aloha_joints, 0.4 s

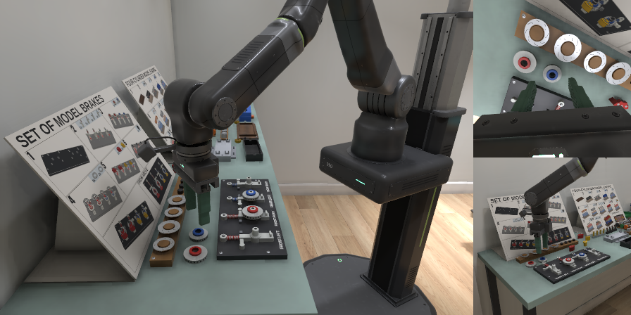R joints -15 55 67 0 58 9, 662 89 64, 0 0 -100, 10 -100 0, 53. Torso joints 472. Base. Camera 825 612 405, -40 -83 -38, -90 43 0
[-0.254, 0.961, 1.162, 0.000, 1.020, 0.159, 0.49, 0.472, 0.000, 0.000, 0.000]

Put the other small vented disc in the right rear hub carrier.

[-0.254, 1.008, 1.177, -0.002, 0.951, 0.160, 0.43, 0.472, 0.000, 0.000, 0.000]
